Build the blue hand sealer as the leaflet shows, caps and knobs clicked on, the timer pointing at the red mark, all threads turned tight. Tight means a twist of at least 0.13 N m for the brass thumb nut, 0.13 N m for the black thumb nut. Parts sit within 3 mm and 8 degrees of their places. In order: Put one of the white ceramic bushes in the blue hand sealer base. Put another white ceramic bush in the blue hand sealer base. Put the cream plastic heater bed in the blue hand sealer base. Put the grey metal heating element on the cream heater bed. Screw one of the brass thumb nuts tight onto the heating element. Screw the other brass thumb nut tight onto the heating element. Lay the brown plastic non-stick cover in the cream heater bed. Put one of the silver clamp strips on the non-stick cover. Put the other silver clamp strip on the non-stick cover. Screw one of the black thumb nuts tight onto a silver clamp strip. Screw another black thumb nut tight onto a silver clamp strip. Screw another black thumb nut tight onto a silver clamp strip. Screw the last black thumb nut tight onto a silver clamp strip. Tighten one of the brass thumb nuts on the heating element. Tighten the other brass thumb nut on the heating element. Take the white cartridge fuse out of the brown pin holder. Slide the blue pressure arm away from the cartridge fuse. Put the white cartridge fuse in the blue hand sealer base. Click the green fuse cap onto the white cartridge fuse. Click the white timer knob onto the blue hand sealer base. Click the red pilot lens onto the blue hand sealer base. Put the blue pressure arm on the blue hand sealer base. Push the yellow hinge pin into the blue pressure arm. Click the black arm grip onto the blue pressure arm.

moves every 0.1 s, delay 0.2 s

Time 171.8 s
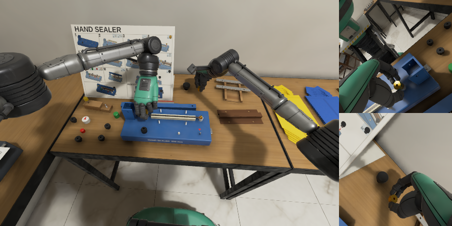C552 R536616378500600499480501598014t514532624i524560625m507562625r490542556l478542551e584571281 L477606336500600502515498599023t517473624i523435625m506435625r491460559l479460554e428545302 E504543

L499500499499445500500
L499499499500442499500m500499500r499499503l500500502
L500499499500441499500t499500500r499500502e453502476
L500499499500441499500r500500502l500500502
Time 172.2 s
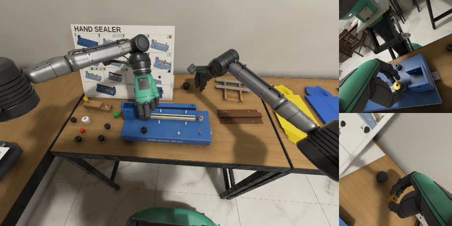C552 R536616378500600499480501598014t514532624i524560625m507562625r490542556l478542551e584571281 L477606336499600501459499591026t516474624i524433625m506433625r491460563l479462557e415548297 E504543

Rt502515495 L500499500500441499500r500500502
L500499500500442499500t500499500m501501500l500500502e459494468
L500499499500445499500t500495500i500503500m501504500
L500499499500449499500
